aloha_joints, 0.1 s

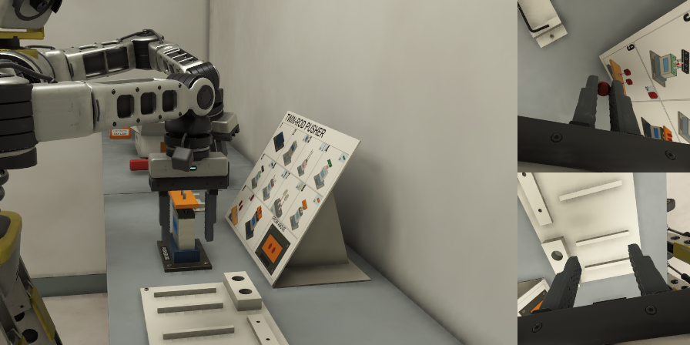R joints 112 86 -110 126 -87 91 -50, 322 -349 143, 0 0 -100, -100 1 0, 54. L joints 103 25 -104 103 -99 93 -54, 465 121 152, 25 29 -93, 76 -65 0, 14. Torso joints 433. Base. Camera 193 -1206 436, 26 94 -22, 97 -26 3
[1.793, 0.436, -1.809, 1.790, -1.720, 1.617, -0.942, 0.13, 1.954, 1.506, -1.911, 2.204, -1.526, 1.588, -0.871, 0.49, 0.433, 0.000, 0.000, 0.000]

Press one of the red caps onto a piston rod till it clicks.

[1.807, 0.258, -1.768, 1.732, -1.586, 1.715, -0.633, 0.00, 1.953, 1.507, -1.912, 2.204, -1.527, 1.586, -0.872, 0.49, 0.433, 0.000, 0.000, 0.000]
